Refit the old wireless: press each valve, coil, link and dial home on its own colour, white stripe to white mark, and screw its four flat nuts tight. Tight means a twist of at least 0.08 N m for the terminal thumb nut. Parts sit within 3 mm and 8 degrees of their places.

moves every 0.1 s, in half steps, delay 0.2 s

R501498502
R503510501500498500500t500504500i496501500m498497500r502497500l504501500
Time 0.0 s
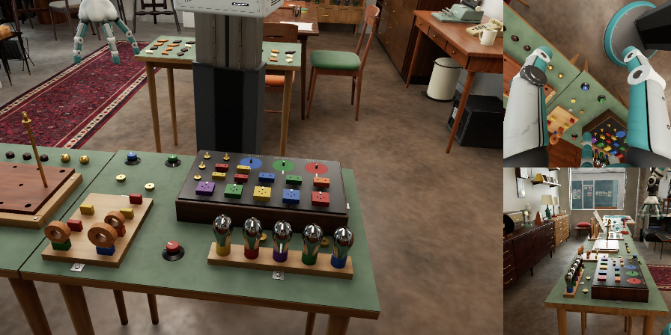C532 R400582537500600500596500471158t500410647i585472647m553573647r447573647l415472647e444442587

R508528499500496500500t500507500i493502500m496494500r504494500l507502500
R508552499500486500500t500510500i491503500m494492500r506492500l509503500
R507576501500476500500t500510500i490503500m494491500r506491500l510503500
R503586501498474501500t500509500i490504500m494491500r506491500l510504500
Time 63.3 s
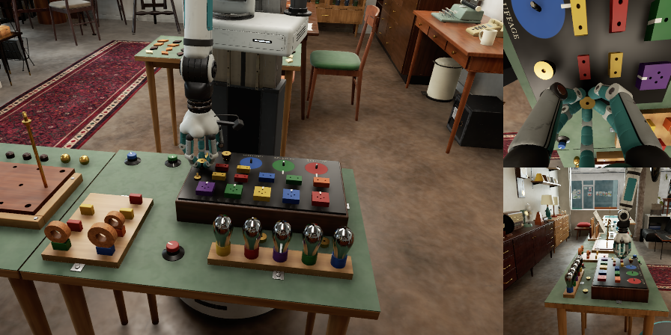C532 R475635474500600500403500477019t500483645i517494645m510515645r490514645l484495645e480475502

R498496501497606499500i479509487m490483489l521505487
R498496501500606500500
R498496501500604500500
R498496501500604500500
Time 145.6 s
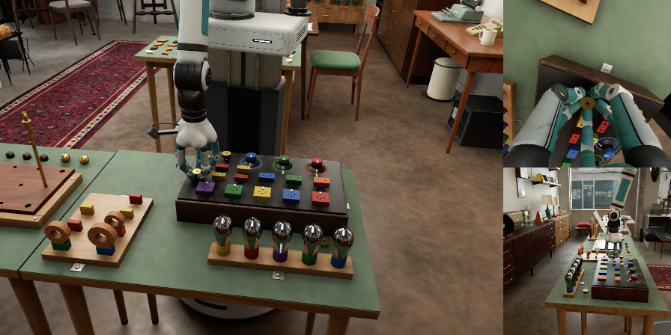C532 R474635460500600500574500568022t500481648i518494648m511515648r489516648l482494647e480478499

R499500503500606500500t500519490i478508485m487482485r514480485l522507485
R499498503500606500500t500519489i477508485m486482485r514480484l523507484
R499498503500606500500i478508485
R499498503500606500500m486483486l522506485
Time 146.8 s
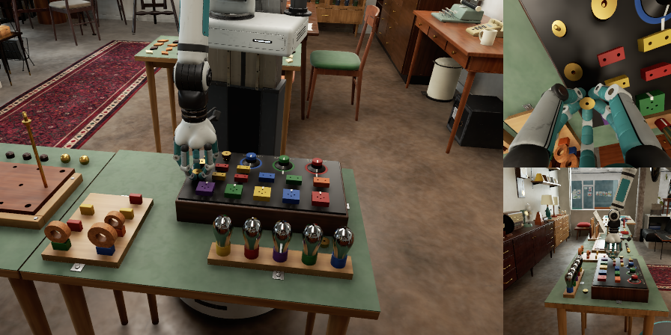C532 R474635460500600500496500400019t500483646i516494646m510514646r490514647l483495646e480478499

R499498503500606500500r512479485l523505486
R499496503500606500500
R499496503500606500500
R499498503500606500500
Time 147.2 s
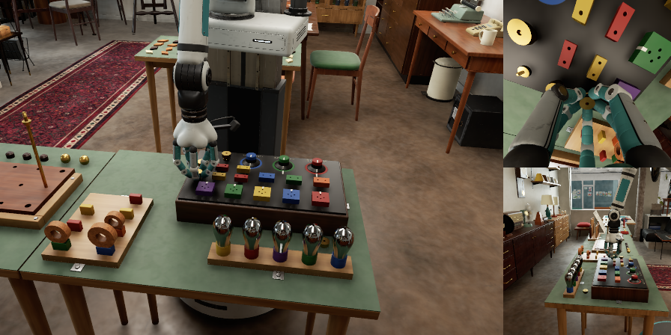C532 R474635460500600500426500433019t500483646i517494646m510514646r490514647l483495646e480478499

R499498503500604500500
R499496503498604501500
R499496503498606501500
R499498503500606500500
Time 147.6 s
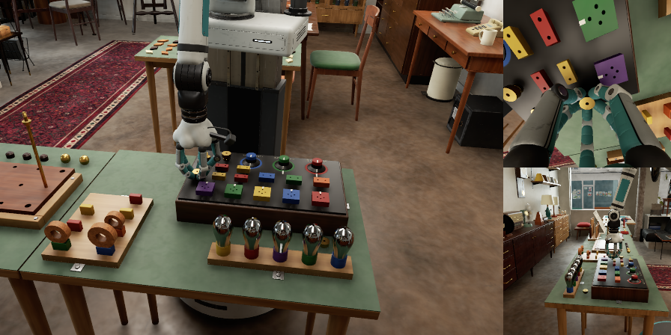C532 R474635460500600501400500505019t500483646i517495646m510514646r490514647l483494646e480478499

R499498503500606500500
R499496503500606500500
R499496503500606500500
R499498503500604500500
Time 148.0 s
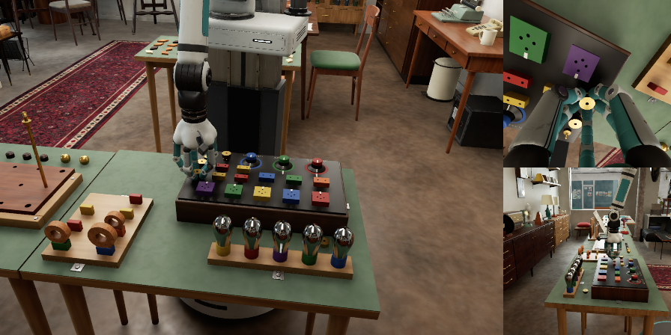C532 R474635460500600500434500575019t500483646i517495646m510514646r490514647l483494646e480478499

R499496503498574501500
R499496503498532501500
R499498503500506500500
hold
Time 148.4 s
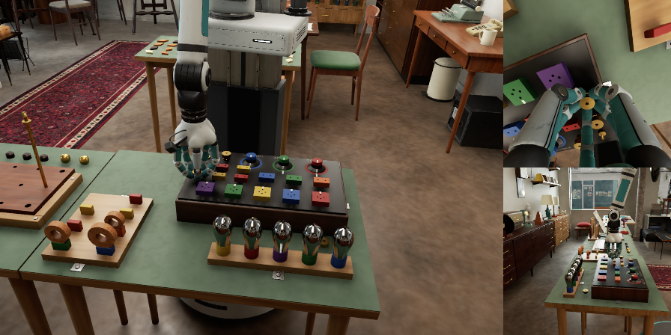C532 R474635460500600500490500599019t500483646i517495646m510514646r490514647l483494646e480478499

Rt500516491i481506488m488484489r511481487l521506487
R499496503500498500500t500507496i491503495m494493495r505491495l510503495
R499496503500496500500t500499500i500500501m500500501r501500500l500500501
R499498503500496500500i501500500m500501500r500501500l499500500
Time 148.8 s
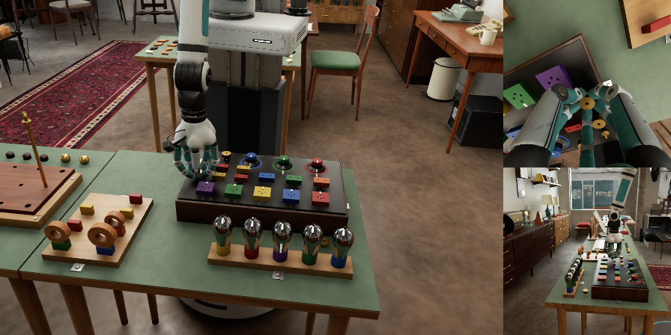C532 R474635460500600500490500600019t500483647i517494646m510514646r490514647l483494646e480478499

R499498503500496500500r500501500
R499498503500484500500t500500499i500500499m500500499r500500499l500500499
R499498503500468500500t500499499i501500499m501501499r499501499l499499499
R499498503500442500500t500495499i505498499m504504499r497505499l495498499
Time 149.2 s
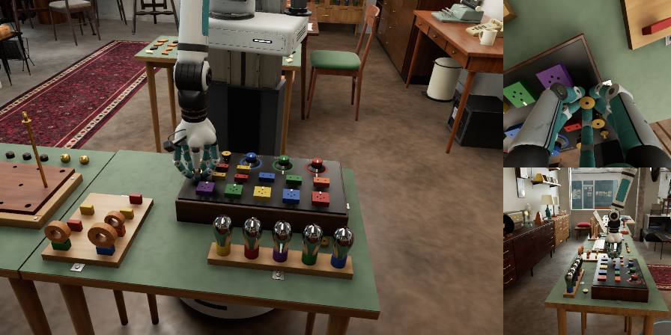C532 R474635460500600500486500599023t500480647i519494647m511516647r489516647l481494647e480478499

R499498503500414500500t500494500i506498500m504505500r496505500l494498500
R498498501499398498500t500496500i504498500m503504500r497504500l496499500
R498498501499394498500m501501501
R499498503500394500500
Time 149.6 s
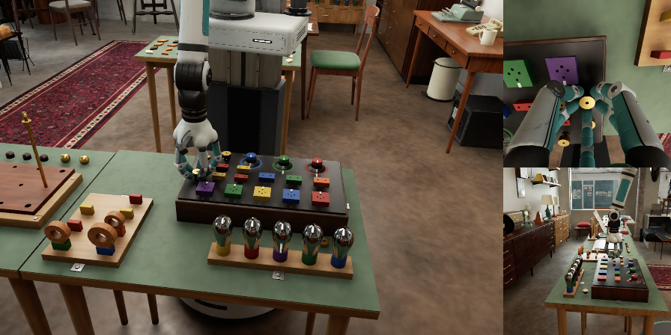C532 R474635461500600500440500580032t500475646i523493646m514519646r486519646l477492646e480478499

R499498503498394501500t500501500
R499498503500394500500
R499498503500394500500
R498500501500394500500
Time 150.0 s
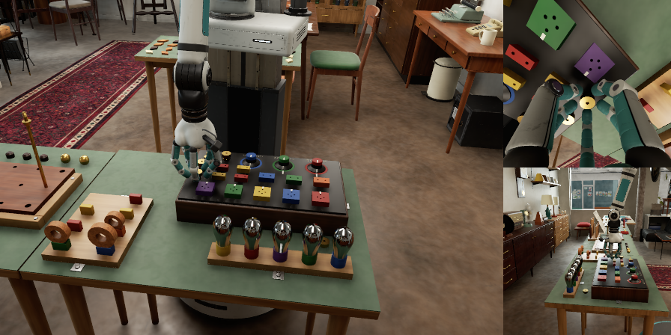C532 R474635460500600500401500513033t500475646i524492646m514520647r485520646l477492646e480478499

R498498501500394500500
R499498503500396500500
R499498503499396498500
R499498503500394500500
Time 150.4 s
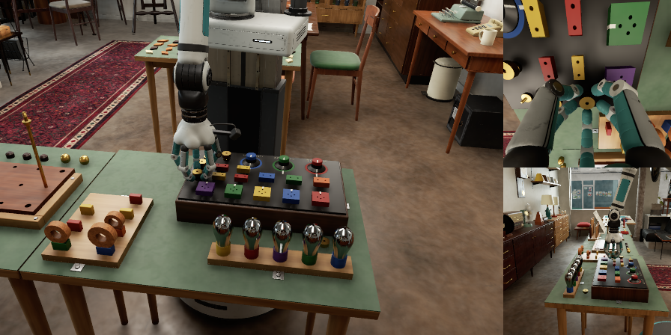C532 R474635460500600500421500438033t500476646i524492646m514520647r485520646l477492646e480478499

R499498503500394500500
R499498503500394500500
R498498501500394500500
R499498503500394500500
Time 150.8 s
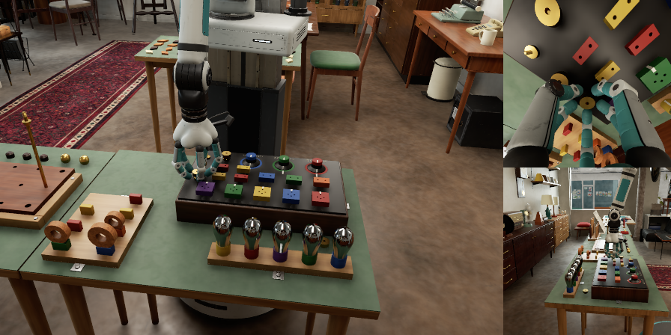C532 R474635460500600500489500401033t500476646i524492646m514520647r485520646l477492646e480478499

R499500503500394500500
R499500503500394500500
R498498501500394500500
R499498503500394500500
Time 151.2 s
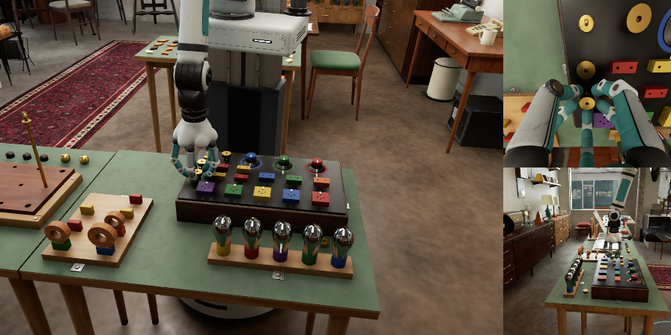C532 R474635460500600500563500422033t500476646i524492646m514520647r485520646l477492646e480478499

R499498503500394500500r501500500
R499498503500394500500
R498498501500396500500
R499498503500396500500
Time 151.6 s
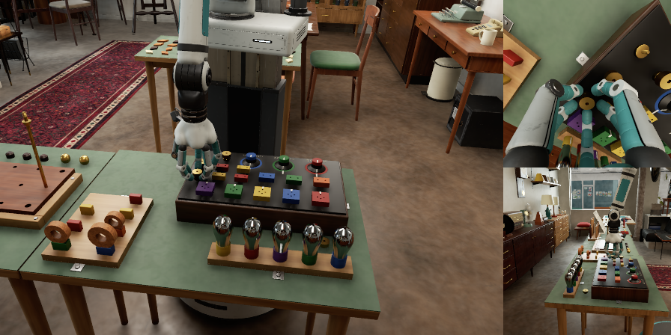C532 R474635461500600500600500491033t500476646i524492646m514520647r485520646l477492646e480478499

R499498503499418498500
R499498503499460498500
R498498501498490501500
hold
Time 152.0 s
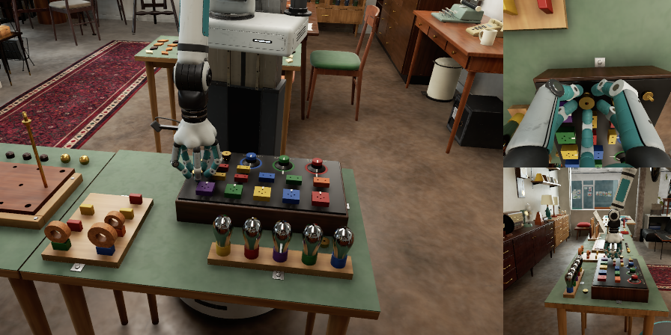C532 R474635460500600500585499553033t500476646i524492646m514520647r486520646l477492646e480478499

R499498503500500500500
hold
hold
R499498503500504500500t500503500i498501500m498497500r501498500l502501500
